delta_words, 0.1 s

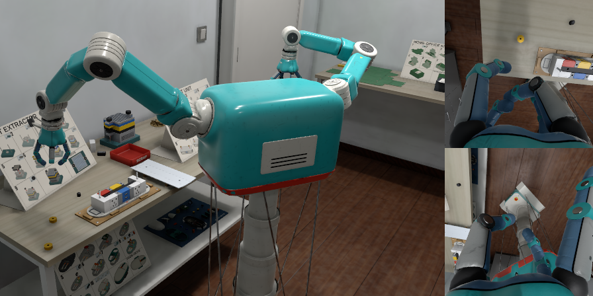R 281 553 1819, 0 100 0, 41 0 -91, 19, tips 0 -16 123, 93 0 111, 0 16 123, -96 0 108. L -508 668 1315, -13 99 8, -28 -12 95, 0, tips 0 -18 99, 23 0 124, 0 -19 87, -23 0 123. Base. Camera 912, 2 41 91, 100 -4 0

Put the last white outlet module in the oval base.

R right 0 open 1t500500500i503500497m500500500r500500500 L right 0 tipaway 0t500496492i500500500m500500504r500500500 B507500487
